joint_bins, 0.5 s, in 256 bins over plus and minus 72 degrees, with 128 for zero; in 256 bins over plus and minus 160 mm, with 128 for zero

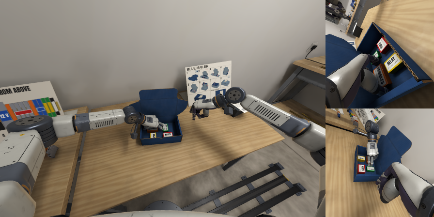R joints 59 58 -63 103 103 -56 -29, 517 -175 155, -6 19 -98, 42 89 14, 0, tips 21 44 80, 18 47 124, 6 43 74, -10 40 66, -22 39 60. L joints 70 39 -96 97 75 -34 -31, 542 63 18, 27 3 -96, -9 100 0, 89, tips 15 4 124, 24 -103 125, 6 -97 125, -10 -41 62, -22 -39 56. Torso joints 682. Base. Head 0 45. Camera 132 0 616, 71 0 -71, 0 -100 0

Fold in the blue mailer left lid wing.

128 128 128 128 128 128 128 0 128 128 128 128 128 128 128 128 128 128 128 128 128 128 128 138 133 134 138 134 117 132 226 128 128 128 128 134 128 128 128 128 128 129 131 128 128 130 128 128 128 128 128 128
